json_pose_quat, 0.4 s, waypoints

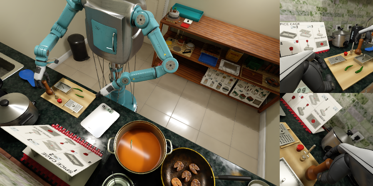R 512 -228 971, 0 0 -100, 98 19 0, 40, tips 15 19 124, 23 75 125, 6 74 125. L 372 129 979, -4 -64 -77, -100 7 0, 11, tips 18 -28 107, 18 -65 108, 7 -44 74. Base. Camera 828 612 1841, -55 -23 -80, -49 87 9
{"right": {"position": [0.512, -0.228, 0.971], "rotation": [0.000, -0.638, -0.770, 0.000], "gripper": 0.040, "thumb": [0.015, 0.019, 0.124], "index": [0.023, 0.075, 0.125], "middle": [0.006, 0.074, 0.125]}, "left": {"position": [0.372, 0.129, 0.979], "rotation": [0.248, 0.641, -0.688, 0.234], "gripper": 0.011, "thumb": [0.018, -0.028, 0.107], "index": [0.018, -0.065, 0.108], "middle": [0.007, -0.044, 0.074]}, "base": [0.000, 0.000, 0.000]}

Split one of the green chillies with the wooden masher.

{"right": {"position": [0.512, -0.227, 0.930], "gripper": 0.020, "thumb": [0.016, 0.035, 0.122], "index": [0.024, 0.063, 0.124], "middle": [0.006, 0.062, 0.124]}, "left": {"gripper": 0.012, "thumb": [0.018, -0.028, 0.106]}}
